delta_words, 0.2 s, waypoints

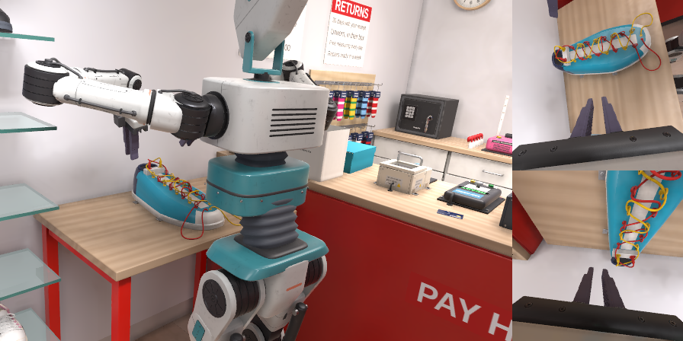R -243 355 1616, -49 71 51, -72 0 -69, 20. L -370 341 1317, -6 91 41, 70 33 -64, 20. Base. Camera 1357, 3 26 96, 100 -10 0

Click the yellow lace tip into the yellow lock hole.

R right 15 up 8 away 5 tipaway 0 L right 0 tipaway 0 B500500500
